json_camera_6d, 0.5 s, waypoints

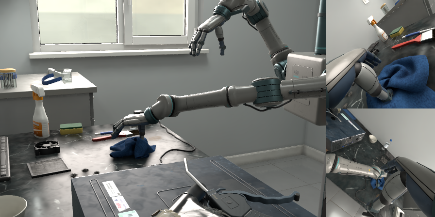R 165 -200 1247, 0 97 23, -87 11 -48, 93, tips 15 -10 122, 21 103 119, 4 105 123, -13 105 119, -28 101 98. L -136 118 1327, -33 89 32, 91 39 -16, 80, tips 15 0 122, 21 -95 122, 4 -95 123, -12 -95 120, -28 -95 102. Camera 469, 0 -97 -23
{"right": {"position": [0.165, -0.200, 1.247], "rotation": [0.490, 0.202, -0.848, -0.872, 0.110, -0.477], "gripper": 0.093, "thumb": [0.015, -0.010, 0.122], "index": [0.021, 0.103, 0.119], "middle": [0.004, 0.105, 0.123], "ring": [-0.013, 0.105, 0.119], "little": [-0.028, 0.101, 0.098]}, "left": {"position": [-0.136, 0.118, 1.327], "rotation": [0.262, -0.235, 0.936, 0.908, 0.388, -0.157], "gripper": 0.080, "thumb": [0.015, 0.000, 0.122], "index": [0.021, -0.095, 0.122], "middle": [0.004, -0.095, 0.123], "ring": [-0.012, -0.095, 0.120], "little": [-0.028, -0.095, 0.102]}}

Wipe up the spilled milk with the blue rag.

{"right": {"position": [0.165, -0.200, 1.247], "rotation": [0.490, 0.202, -0.848, -0.872, 0.110, -0.477], "gripper": 0.093, "thumb": [0.015, -0.010, 0.122], "index": [0.021, 0.103, 0.119], "middle": [0.004, 0.105, 0.123], "ring": [-0.013, 0.105, 0.119], "little": [-0.028, 0.101, 0.098]}, "left": {"position": [-0.135, 0.070, 1.315], "rotation": [0.262, -0.235, 0.936, 0.908, 0.388, -0.157], "gripper": 0.081, "thumb": [0.015, 0.000, 0.122], "index": [0.021, -0.095, 0.122], "middle": [0.004, -0.096, 0.123], "ring": [-0.012, -0.095, 0.120], "little": [-0.028, -0.095, 0.102]}}
